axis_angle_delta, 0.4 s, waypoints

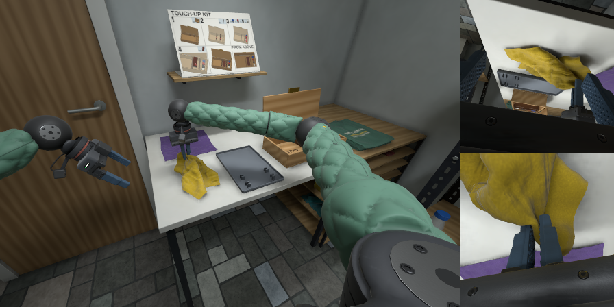R 817 -293 63, -1 0 -100, 18 98 0, 8. L 717 -48 146, -12 -60 -79, 98 -20 0, 110. Base. Head -35 32. Camera 137 -53 522, 69 -49 -54, -57 -82 0

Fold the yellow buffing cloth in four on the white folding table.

right position: 1.4 -0.2 -1.0; rotation: -0.23 -0.97 0.06 0.3; gripper: 0.4
left position: 0.0 0.0 0.0
base: 0.0 0.0 0.0
head: 0.1 0.0
